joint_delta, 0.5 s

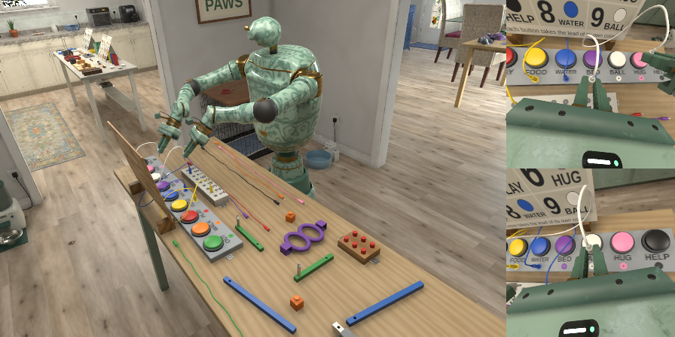R joints 79 31 -82 90 57 -72 79, 655 -122 152, 69 12 -71, 17 -99 0, 11. L joints 96 21 -104 100 62 -76 105, 590 24 167, 68 -15 -72, -22 -98 -1, 11. Torso joints 323. Base. Camera 1063 1287 836, -47 -73 -50, -82 57 -6

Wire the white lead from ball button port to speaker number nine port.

R431481466489391550546489 L464496481566451455575489 B500500500
